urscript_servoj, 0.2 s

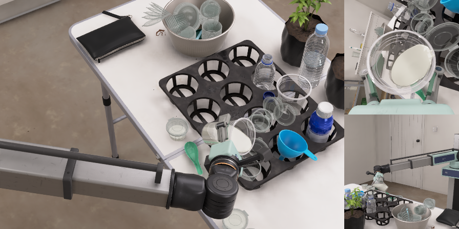R joints 38 82 180 178 75 -82 144, 840 -344 118, 67 69 -28, 19 -52 -83, 72. Torso joints 500. Camera 303 -958 1173, 33 54 -77, 85 -53 -1
servoj([0.6652, 1.4380, 0.180, 0.178, 1.3036, -1.4326, 2.5187])
rq_move(63)
set_torso([0.500])

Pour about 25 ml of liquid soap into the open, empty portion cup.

servoj([0.6662, 1.4357, 0.181, 0.178, 1.3145, -1.4376, 2.5296])
rq_move(72)
